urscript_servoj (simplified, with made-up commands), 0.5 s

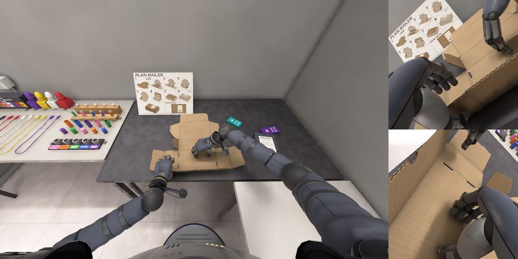R joints 44 24 -60 75 80 -63 -59, 513 -48 17, 1 0 -100, -3 100 0, 52, tips 15 14 124, 21 80 125, 4 80 125, -12 79 122, -28 82 109. L joints -1 35 -52 122 -35 -61 69, 423 117 49, 43 -3 -90, -90 5 -43, 46, tips 15 -18 124, 21 -79 125, 4 -79 125, -12 -79 121, -28 -82 109. Torso joints 812. Base. Head 0 48. Camera 124 0 672, 67 0 -74, 0 -100 0
right: servoj([0.7724, 0.4208, -1.0503, 1.3070, 1.3991, -1.1061, -1.0347])
right: rq_move(118)
right: set_thumb([0.015, 0.014, 0.124])
right: set_index([0.021, 0.080, 0.125])
right: set_middle([0.004, 0.080, 0.125])
right: set_ring([-0.012, 0.079, 0.122])
right: set_little([-0.028, 0.082, 0.109])
left: servoj([-0.0091, 0.6139, -0.9001, 2.1331, -0.6144, -1.0663, 1.2127])
left: rq_move(133)
left: set_thumb([0.015, -0.018, 0.124])
left: set_index([0.021, -0.079, 0.125])
left: set_middle([0.004, -0.079, 0.125])
left: set_ring([-0.012, -0.079, 0.121])
left: set_little([-0.028, -0.082, 0.109])
set_torso([0.812])
set_base([0.000, 0.000, 0.0000])
set_head([-0.0011, 0.8374])

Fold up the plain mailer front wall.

right: servoj([0.7607, 0.4046, -1.0535, 1.2582, 1.4063, -1.0944, -1.0764])
right: rq_move(159)
right: set_thumb([0.012, 0.020, 0.124])
right: set_index([0.021, 0.084, 0.126])
right: set_middle([0.004, 0.079, 0.125])
left: servoj([-0.0302, 0.6493, -0.8688, 2.1045, -0.6136, -1.0275, 1.2559])
left: rq_move(124)
left: set_thumb([0.015, -0.015, 0.124])
left: set_index([0.021, -0.078, 0.125])
left: set_middle([0.004, -0.078, 0.125])
left: set_ring([-0.013, -0.080, 0.121])
set_torso([0.811])
set_base([0.000, 0.000, 0.0003])
